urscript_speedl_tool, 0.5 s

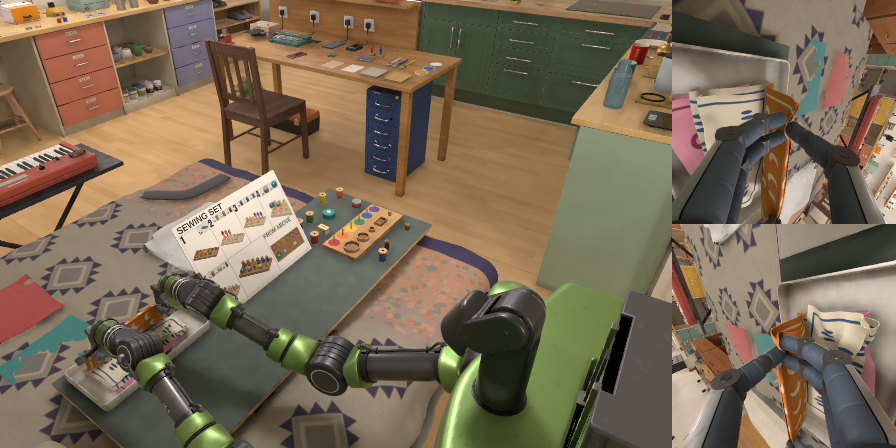R -489 939 1002, -56 73 38, 59 68 -43, 0, tips 0 -6 144, 12 5 146, -12 5 146. L -598 939 845, -56 73 39, -60 -68 41, 0, tips 0 10 146, 12 -6 146, -12 -5 147. Base. Camera 1042, -1 56 83, 100 1 0

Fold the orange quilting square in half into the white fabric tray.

speedl(in_tool([0.002, 0.066, 0.002, -0.23, 0.00, -0.01]), a=5) # right
rq_move(255) # right
set_thumb([0.000, 0.000, 0.000]) # right
set_index([0.000, 0.000, 0.000]) # right
set_middle([0.000, 0.000, 0.000]) # right
speedl(in_tool([0.001, -0.065, 0.002, 0.24, 0.00, 0.01]), a=5) # left
rq_move(255) # left
set_thumb([0.000, 0.000, 0.000]) # left
set_index([0.000, 0.000, 0.000]) # left
set_middle([0.000, 0.000, 0.000]) # left
set_base([0.000, 0.000, 0.000])
